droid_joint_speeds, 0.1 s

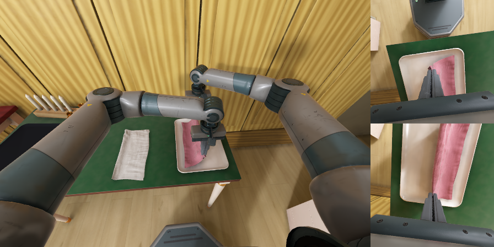R joints 82 22 -89 75 -96 85 -127, 708 -122 87, 0 1 -100, -1 100 1, 2. L joints 81 0 -94 101 80 -89 102, 466 -125 87, 0 1 -100, -1 100 1, 2. Torso joints 677. Base. Camera 136 -9 642, 68 -6 -73, -9 -100 0

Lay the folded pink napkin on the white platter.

[-0.11, 0.13, -0.04, 0.00, -0.06, -0.12, -0.12, 1.00, -0.11, -0.17, -0.08, -0.23, -0.10, 0.07, -0.04, 1.00, 0.000, 0.000, 0.000, 0.00]
